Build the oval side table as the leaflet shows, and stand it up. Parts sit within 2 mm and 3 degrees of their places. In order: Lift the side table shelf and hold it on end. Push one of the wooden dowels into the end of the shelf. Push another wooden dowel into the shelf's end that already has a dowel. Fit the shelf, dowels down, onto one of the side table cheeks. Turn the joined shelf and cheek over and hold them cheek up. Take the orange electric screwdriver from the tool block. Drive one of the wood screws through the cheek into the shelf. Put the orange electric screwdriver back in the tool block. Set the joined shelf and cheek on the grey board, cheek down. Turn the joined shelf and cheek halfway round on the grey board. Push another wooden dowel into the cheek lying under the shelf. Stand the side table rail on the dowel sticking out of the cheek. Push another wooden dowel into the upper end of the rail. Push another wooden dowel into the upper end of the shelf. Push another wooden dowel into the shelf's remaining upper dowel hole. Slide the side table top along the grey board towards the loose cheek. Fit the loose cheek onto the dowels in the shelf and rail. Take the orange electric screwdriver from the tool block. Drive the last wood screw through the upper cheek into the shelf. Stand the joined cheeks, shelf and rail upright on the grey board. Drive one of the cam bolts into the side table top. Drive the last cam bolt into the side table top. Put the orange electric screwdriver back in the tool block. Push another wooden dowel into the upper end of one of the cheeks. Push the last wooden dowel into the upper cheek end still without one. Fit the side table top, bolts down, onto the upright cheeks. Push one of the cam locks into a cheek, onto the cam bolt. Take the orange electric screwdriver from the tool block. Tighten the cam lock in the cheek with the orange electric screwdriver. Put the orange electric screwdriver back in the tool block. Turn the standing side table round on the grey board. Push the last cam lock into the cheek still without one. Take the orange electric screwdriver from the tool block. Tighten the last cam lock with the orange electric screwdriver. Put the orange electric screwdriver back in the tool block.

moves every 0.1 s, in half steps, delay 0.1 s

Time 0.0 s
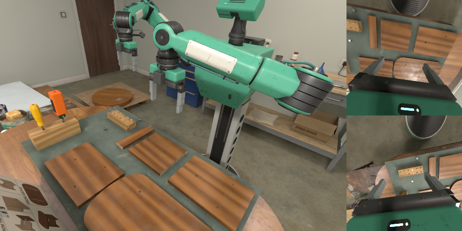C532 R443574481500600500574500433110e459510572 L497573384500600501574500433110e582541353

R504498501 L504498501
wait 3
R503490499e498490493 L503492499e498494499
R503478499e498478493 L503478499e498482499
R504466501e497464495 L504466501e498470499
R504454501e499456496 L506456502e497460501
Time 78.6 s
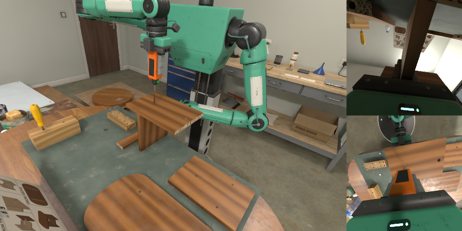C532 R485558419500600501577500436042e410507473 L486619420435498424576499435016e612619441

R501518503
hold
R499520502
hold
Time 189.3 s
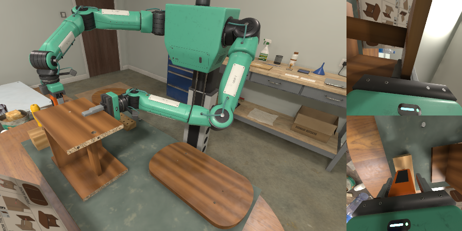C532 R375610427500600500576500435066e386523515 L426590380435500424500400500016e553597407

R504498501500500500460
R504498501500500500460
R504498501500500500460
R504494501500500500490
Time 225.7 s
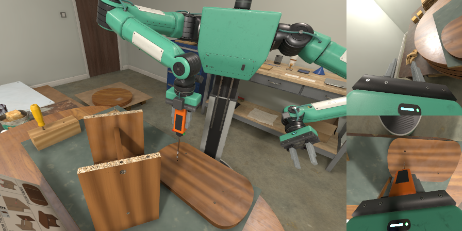C532 R511595384501600501589500454042e443512442 L615606352480529406449578535040e711555405

R501500504
R502504507
R502506507
R501504504
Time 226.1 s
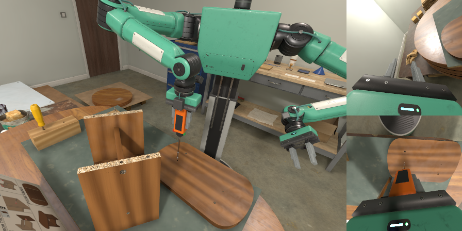C532 R512596384501600501589500454042e443513442 L615606352480529406449578535040e711555405

hold
R499498502
hold
hold
R498498506
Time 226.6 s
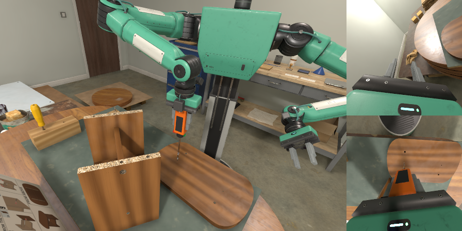C532 R512597384501600501589500454042e443513441 L615606352480529406449578535040e711555405

R498500506
R499502504
R499504504
R499504504
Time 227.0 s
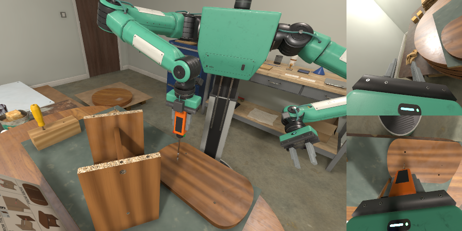C532 R512598385501600501589500454042e443514442 L615606352480529406449578535040e711555405

R499504502
hold
hold
hold
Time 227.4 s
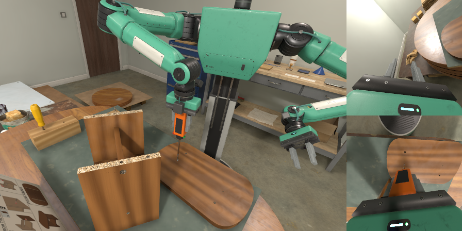C532 R512599385501600501589500454042e443515441 L615606352480529406449578535040e711555405

R499500504
R499504504
R499508504
R499510504
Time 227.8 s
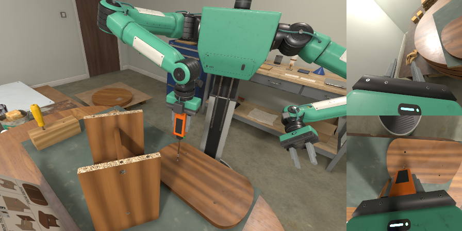C532 R512599385501600500589500454042e443515441 L615606352480529406449578535040e711555405

hold
hold
hold
R499510504
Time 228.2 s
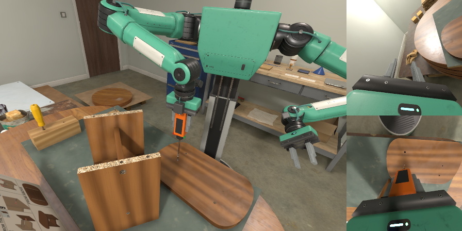C532 R512599385501600500589500454042e443515441 L615606352480529406449578535040e711555405

hold
hold
hold
R499512504
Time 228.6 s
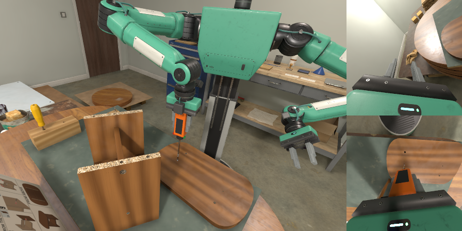C532 R512599385500600501589500454042e443515441 L615606352480529406449578535040e711555405

R499516504
hold
R497518503
R497520503
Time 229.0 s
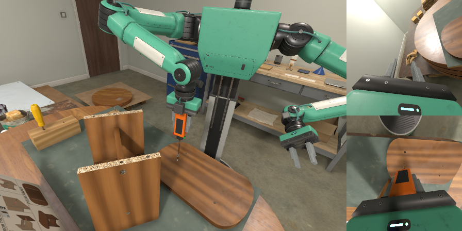C532 R512599385500600501589500454042e443515441 L615606352480529406449578535040e711555405

hold
hold
hold
R498520506
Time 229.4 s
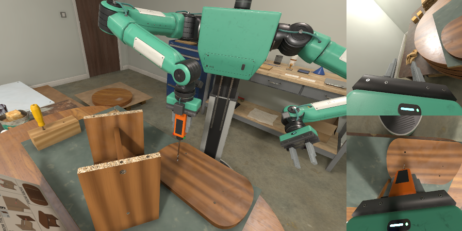C532 R512600385500600501589500454042e443515441 L615606352480529406449578535040e711555405

hold
hold
R497518503500502500500
R497518503
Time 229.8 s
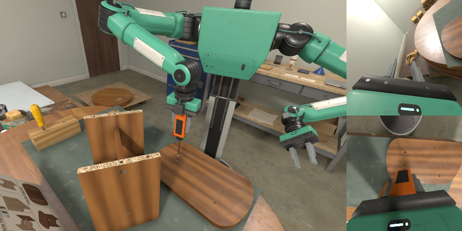C532 R512600385500600501589500455042e443516441 L615606352480529406449578535040e711555405

hold
R498520506
hold
hold
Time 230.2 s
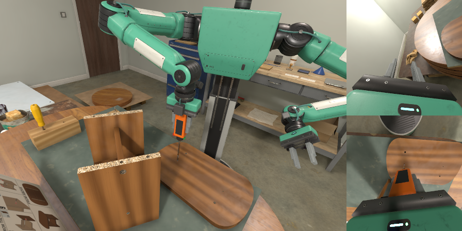C532 R512600385500600500589500455042e443516440 L615606352480529406449578535040e711555405

R497520503
hold
hold
R496520505
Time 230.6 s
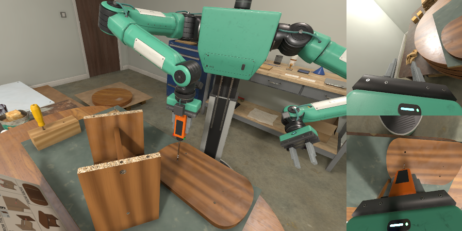C532 R512601385500600501589500455042e443516440 L615606352480529406449578535040e711555405

hold
hold
hold
R499520504
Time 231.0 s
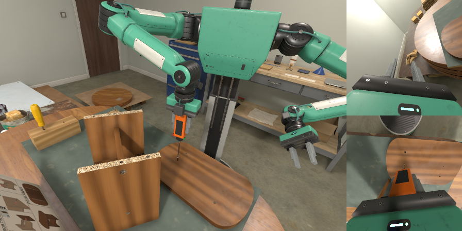C532 R512601385500600500589500455042e443516441 L615606352480529406449578535040e711555405

hold
R498520506
R496520505
hold
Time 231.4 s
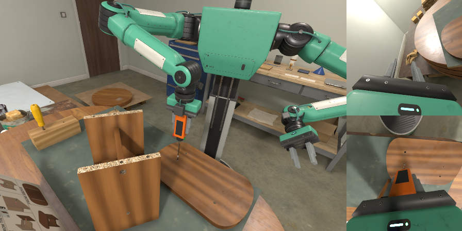C532 R512601385500600500589500455042e443516440 L615606352480529406449578535040e711555405

hold
hold
hold
hold
R498522506
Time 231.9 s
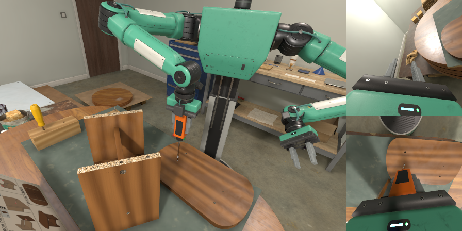C532 R512601385500600500589500455042e443516440 L615606352480529406449578535040e711555405

hold
R498520506
hold
hold
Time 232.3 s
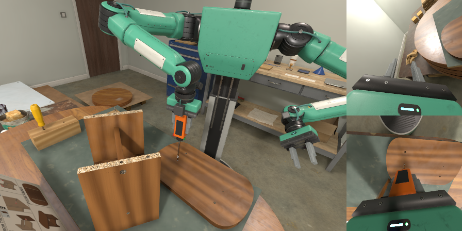C532 R512601385500600500589500455042e443516440 L615606352480529406449578535040e711555405

hold
hold
hold
R496522505
hold
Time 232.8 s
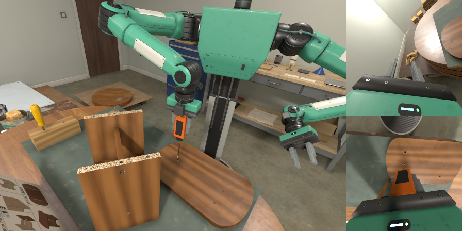C532 R512601385500600500589500455042e443516440 L615606352480529406449578535040e711555405

R498520506
hold
hold
R496502505
